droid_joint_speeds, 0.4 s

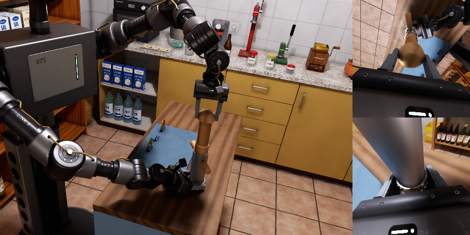R joints 58 -8 -91 48 -7 2 -119, 626 232 20, 38 83 -40, 91 -41 0, 71. L joints 124 13 -132 70 -71 42 -99, 625 231 312, 0 0 -100, -87 -50 0, 59. Torso joints 803. Camera 1050 -615 825, -47 73 -49, 80 59 9

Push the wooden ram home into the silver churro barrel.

[0.00, 0.00, 0.00, 0.00, 0.00, 0.00, 0.00, 0.47, -0.12, 0.06, 0.05, 0.10, 0.08, -0.16, 0.10, 0.59, 0.000]
